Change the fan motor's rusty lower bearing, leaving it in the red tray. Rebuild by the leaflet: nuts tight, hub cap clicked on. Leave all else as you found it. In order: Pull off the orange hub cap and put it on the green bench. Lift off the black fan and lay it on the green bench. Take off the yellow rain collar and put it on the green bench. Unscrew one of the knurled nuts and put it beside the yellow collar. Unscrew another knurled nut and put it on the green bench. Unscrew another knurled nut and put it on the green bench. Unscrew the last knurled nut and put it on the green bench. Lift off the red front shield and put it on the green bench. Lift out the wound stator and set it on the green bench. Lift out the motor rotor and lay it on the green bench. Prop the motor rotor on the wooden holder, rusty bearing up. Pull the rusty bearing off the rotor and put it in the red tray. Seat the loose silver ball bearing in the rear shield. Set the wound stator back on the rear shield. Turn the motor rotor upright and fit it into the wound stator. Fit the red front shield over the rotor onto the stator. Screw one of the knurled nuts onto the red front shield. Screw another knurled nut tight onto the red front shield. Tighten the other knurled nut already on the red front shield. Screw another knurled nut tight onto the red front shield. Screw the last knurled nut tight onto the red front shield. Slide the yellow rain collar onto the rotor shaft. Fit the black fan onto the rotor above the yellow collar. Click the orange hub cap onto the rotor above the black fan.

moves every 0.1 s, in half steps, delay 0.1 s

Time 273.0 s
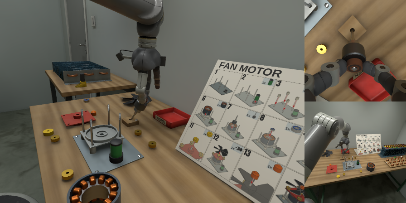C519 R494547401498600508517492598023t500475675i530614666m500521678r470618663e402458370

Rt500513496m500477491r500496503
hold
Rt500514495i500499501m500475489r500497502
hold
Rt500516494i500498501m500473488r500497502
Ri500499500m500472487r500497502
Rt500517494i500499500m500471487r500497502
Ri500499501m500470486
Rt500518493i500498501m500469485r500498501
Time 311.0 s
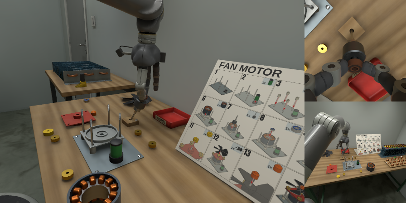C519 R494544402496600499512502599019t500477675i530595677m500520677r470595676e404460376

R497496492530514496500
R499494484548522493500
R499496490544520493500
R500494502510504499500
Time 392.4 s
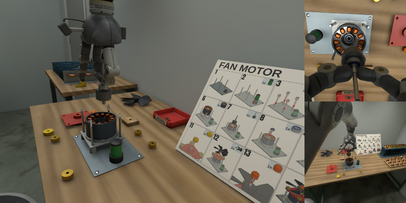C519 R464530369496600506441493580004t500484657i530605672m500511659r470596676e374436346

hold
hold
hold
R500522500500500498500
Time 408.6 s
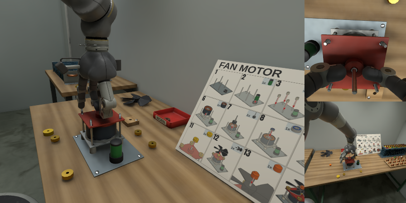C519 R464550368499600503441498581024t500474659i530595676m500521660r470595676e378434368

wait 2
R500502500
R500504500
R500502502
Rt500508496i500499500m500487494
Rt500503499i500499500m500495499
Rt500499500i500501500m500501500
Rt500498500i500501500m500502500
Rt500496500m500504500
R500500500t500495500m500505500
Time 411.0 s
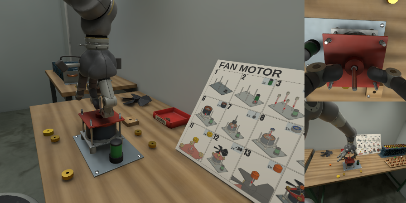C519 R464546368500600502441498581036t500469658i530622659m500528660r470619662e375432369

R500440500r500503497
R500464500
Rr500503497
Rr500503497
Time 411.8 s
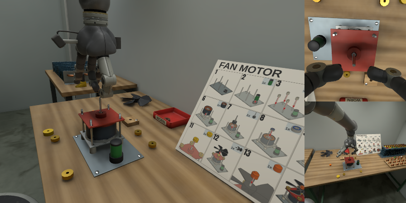C519 R464535368500600502441498581036t500469659i530622659m500529661r470617664e372431369

Rt500458519m500548518r500505496
Rt500448511m500552510r500505496
Rt500460503r500504496
Rt500475497m500518498
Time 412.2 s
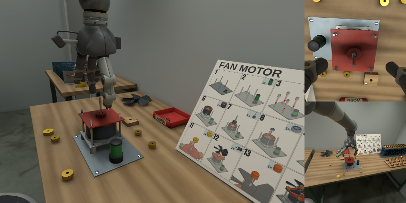C519 R464535368500600503441498581133t500424679i530622659m500580680r470623659e372431369

Rr500503497
Rr500503497
R500496500500504500500t500503500i500502498m500496500
R500480494500520500500t500511500m500488500
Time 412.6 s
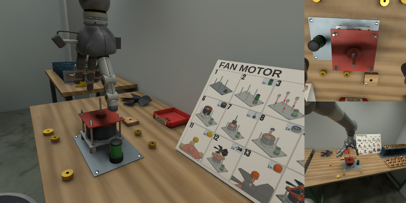C519 R464535368499600503441498581152t500409676i530622659m500591678r470621660e372431369

R497464486500540500500t500512500
R492470470500554500500t500510499i500503497m500490499
R489486455500564500500t500508499m500489499
R491504451502566502500t500507500m500489500
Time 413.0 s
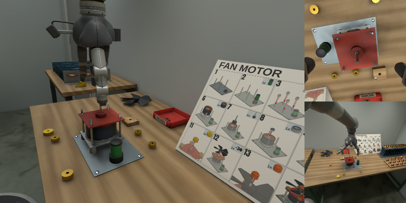C519 R463530363501600503471498596132t500421676i530621660m500577678r470621661e369429370

R491514454502566502500t500506500m500488500
R491522458500566500500t500506500m500487500
R492524462500566500500t500507500m500488500
R492524464500566500500t500508500m500488500
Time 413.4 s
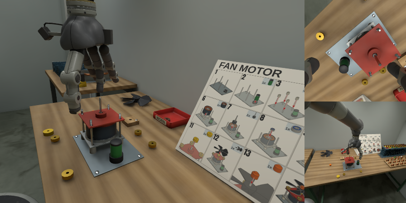C519 R461533353501600503523497597110t500429676i530621660m500561678r470621661e369429369

R494526466500568500500t500508499m500487500
R494532466498568500500t500509500m500487501
R494528468498566500500t500509500m500488500
R492526470500566500500t500509500m500488500
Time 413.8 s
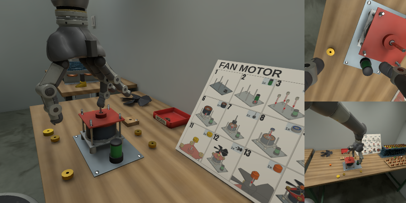C519 R460539346503600502569496573087t500437676i530621660m500548678r470621661e371430369

R494528470500566500500t500509500m500488500
R494530470500566500500t500509500m500488500
R492532470500568498500t500509500m500488500
R492532468500566498500t500511500m500495500
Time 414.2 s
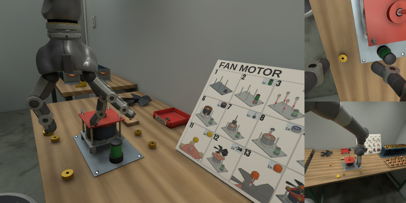C519 R458546339503600501596496528064t500447676i530621660m500534678r470621661e374432370

R494536468500566500500t500512500m500495500
R494542470500566500500t500512500
R494544472500564498500t500512500
R494542476500556498500t500512500
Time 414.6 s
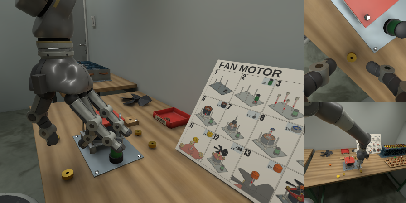C519 R457554332504600499597496477045t500459676i530621660m500528678r470621661e379435371

R497538482500542500500t500502499m500496499
R497524492500524500500t500506498i500501499m500489497r500501499
Rt500502500i500504496m500499500r500504496
Rt500508499i500502498m500493498r500502498
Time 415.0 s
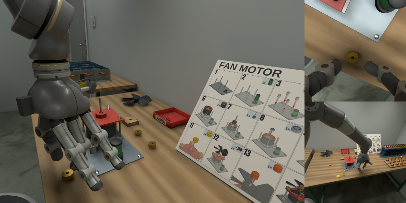C519 R456561329504600498587496451032t500467675i530620661m500522677r470620661e383437372

R500500500t500501501i500505496m500506502r500505495
Rt500502500i500503497r500503497
Ri500505496r500503497
R500508500t500501500i500505496
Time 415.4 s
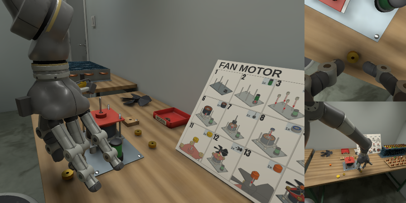C519 R456561329504600498588496452032t500470676i530620661m500526678r470618663e382437372

R500526498r500503497
R500538498i500503497r500503497
R500538500
R500528500r500505496
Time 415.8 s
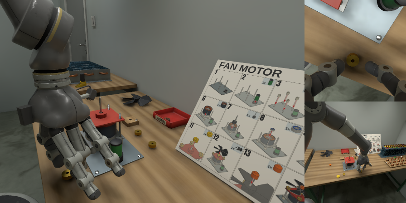C519 R456568329504600498588496452032t500471676i530624657m500526678r470616665e386440371

R500512500
hold
Rt500503501m500495500r500506494
Rt500504501
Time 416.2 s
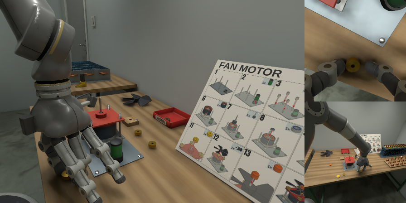C519 R456570329504600498588496452032t500471675i530625657m500526678r470621661e387441371

Rm500494500
Rt500506500m500494500
Rt500506500m500494500
Rt500506500m500494500
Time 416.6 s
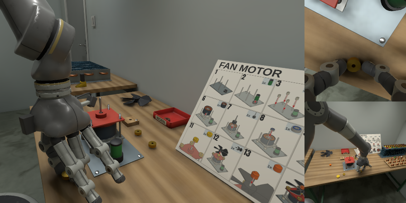C519 R456569329504600498588496452021t500475676i530625657m500519679r470619662e387441371

Rt500503499m500497499
Rt500506497i500496503m500491496r500503497
Rt500509496i500493506m500486494r500499501
Rt500510496i500493506m500485493r500495504
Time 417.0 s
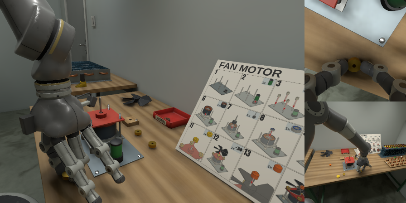C519 R456570329504600498588496452018t500476676i530621659m500518678r470618663e387441371

Rt500510497i500492506m500485494r500494505
Ri500492506r500493505
Ri500492506r500494504
Ri500492505
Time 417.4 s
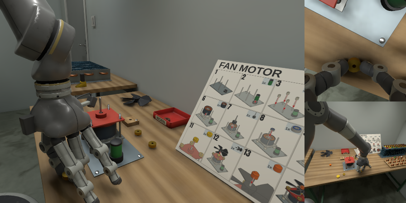C519 R456570329504600498588496452018t500477676i530611667m500518678r470607671e387441371

Ri500492505
R500500500i500492505r500502498
R500488500i500492505
R502472502498498500500i500492504
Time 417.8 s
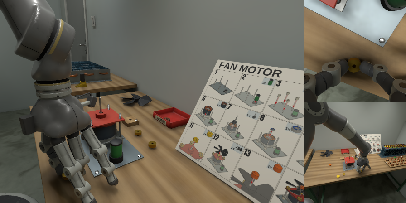C519 R456569329504600498588496452018t500477676i530603673m500518678r470603673e386440371

R505446518498490500500
R510428537500482500500
R513422551500476500500i500497501
R516426559500472500500
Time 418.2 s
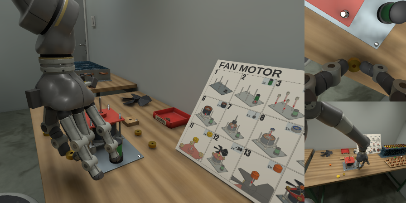C519 R459552337505600498594495466018t500477676i530596676m500518678r470602674e379435374

R518430565500470502500
R518436567500472502500
R516458555500480500500
R511480543502488500500
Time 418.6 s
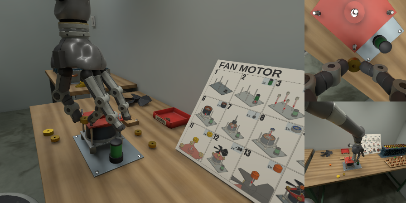C519 R462541349505600499598495483018t500477676i530595676m500518678r470602674e373431378

R506494524502494502500
hold
R500500500500500500500
hold
hold
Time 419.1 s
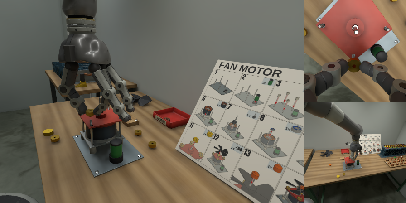C519 R463540353504600499599496485018t500477676i530595676m500518678r470602674e373431378

hold
R498500502
R498504502
R500508500
R500510500
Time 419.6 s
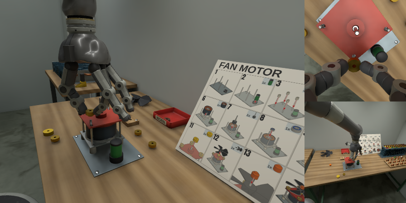C519 R462541353504600499599496485018t500477676i530595676m500518678r470602674e373431379

R500510500
R500510500
R500510500
R498510500
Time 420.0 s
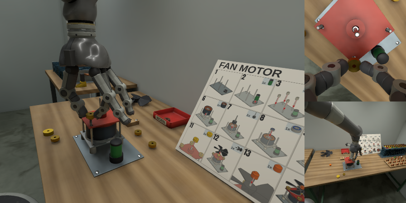C519 R463543353504600499599496485018t500477676i530595676m500518678r470602674e374432379

R498510500
R500510500
R502510500
R500510500
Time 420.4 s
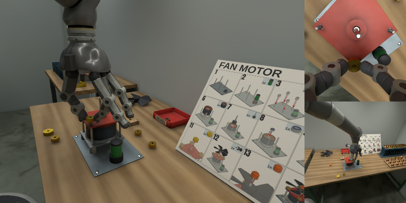C519 R463546353504600499599496485018t500477676i530595676m500518678r470602674e375432379

R500508500
R500504500
R500500500
hold
hold
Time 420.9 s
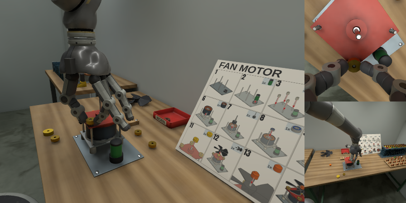C519 R462547353504600499599496485018t500476676i530595676m500517678r470602674e375433379

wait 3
Rm500487495r500506497
Rt500505499m500493498r500503498
Rt500499500m500500501r500499500
Rt500498500m500502500r500496502
Rt500497500m500503500r500495503
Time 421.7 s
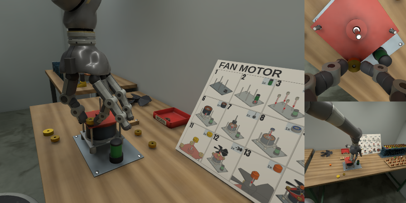C519 R462547353504600499599496485021t500475676i530595676m500519679r470602673e375433379

Rt500497500m500503499r500497502
Ri500504498m500504500r500500501
Rt500499500i500512494r500510494
Rt500501500i500520489m500503500r500513492
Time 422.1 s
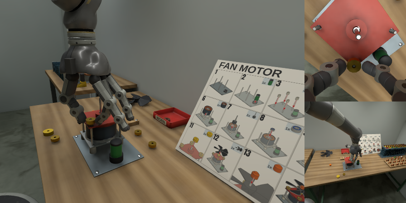C519 R462547353504600499599496485027t500472676i530599674m500523678r470603674e375433379

R503500514i500520488r500517488
R504498534i500516489r500511492
R492498537i500510492r500507495
R471500522i500506494r500505495
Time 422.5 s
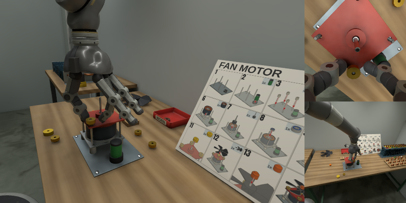C519 R462547358504600499599496485028t500473676i530621661m500524678r470617663e374432380

R473502492r500506495
R494500462i500504496r500507494
R500502442i500505496
R487502427
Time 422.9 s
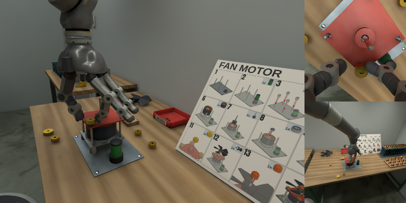C519 R460547352505600499599495486032t500474676i530621661m500529679r470624657e373431378

R504498446m500494499
R553496481m500497500
R559500516m500499500
R521502541
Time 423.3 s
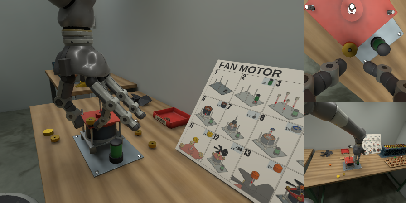C519 R466547347504600499599496485027t500473676i530625657m500524678r470625657e379435376

R500496558
R511498581
R501502570t500507498
R454504525t500509497
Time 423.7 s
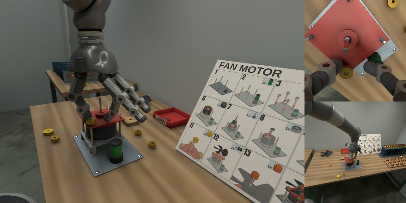C519 R466547360504600499599496486030t500471677i530625657m500524678r470625657e377434381

R443500482t500503499
R477498457
R498502442t500499500
R487502427
